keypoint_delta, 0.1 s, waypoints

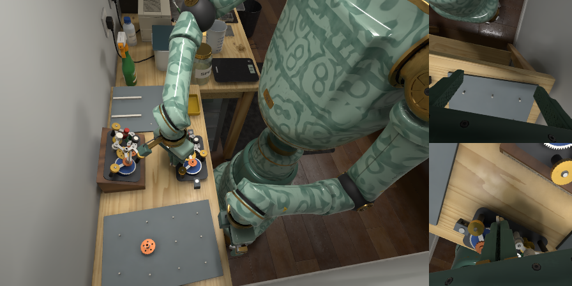R -46 651 349, 0 100 -1, -77 1 64, 3. L 120 639 149, 0 100 -1, 14 -1 -99, 110. Base. Camera 731, 10 84 54, 99 -12 0

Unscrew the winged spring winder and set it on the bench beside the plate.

R473540498497500507499500493 L500499499 B500500500
